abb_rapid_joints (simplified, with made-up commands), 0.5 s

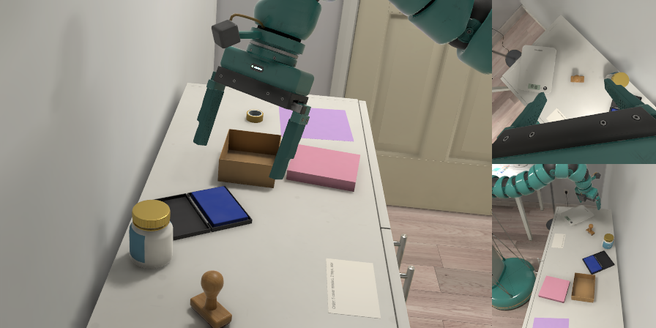R joints -61 27 34 9 31 -36 129, 756 64 252, 22 35 -91, 86 -51 1, 110. Torso joints 703. Camera 701 768 644, 6 -86 -50, -99 -10 7
MoveAbsJ [-61.2,27.3,33.9,9.0,30.7,-36.1,128.5], v10, fine, tool0;
g_MoveTo 110.0;
Set_torso [702.8];

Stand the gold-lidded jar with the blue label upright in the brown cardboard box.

MoveAbsJ [-53.7,22.1,34.4,10.1,48.2,-30.8,139.5], v200, fine, tool0;
g_MoveTo 88.0;
